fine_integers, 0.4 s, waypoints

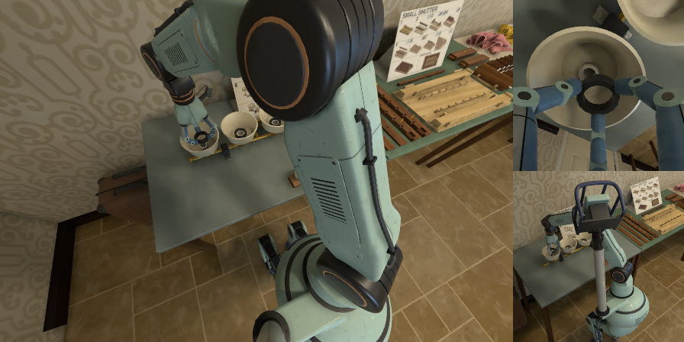R 469 220 160, -2 0 -100, -99 -11 2, 41, tips 0 -29 146, 24 14 146, -25 14 146. Base. Head -22 62. Camera 37 186 625, 44 -18 -88, -38 -93 0
46917,21953,15974,23329,-20795,-235,4092,0,-2885,14586,2449,1398,14601,-2472,1384,14569,0,0,0,-3846,10804

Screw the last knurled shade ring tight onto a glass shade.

48198,22701,12326,24819,-19176,-130,2619,0,-1554,14116,845,435,13898,-756,446,13846,1,-13,0,-3842,10803
